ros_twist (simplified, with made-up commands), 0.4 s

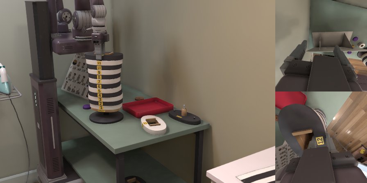R 47 -435 1071, 0 0 -100, -73 -68 0, 32. L 300 232 1080, -1 0 -100, 0 -100 0, 94. Base. Camera -611 -1939 1366, 48 83 -28, 86 -51 -1

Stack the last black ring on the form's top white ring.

right_twist: {linear: {x: 0.001, y: -0.001, z: 0.000}, angular: {x: 0.01, y: 0.00, z: 0.01}}
right_gripper: {position: 0.050}
left_twist: {linear: {x: 0.000, y: 0.001, z: 0.000}, angular: {x: 0.00, y: 0.00, z: 0.00}}
left_gripper: {position: 0.094}
cmd_vel: {linear: {x: 0.000, y: 0.000}, angular: {z: 0.000}}
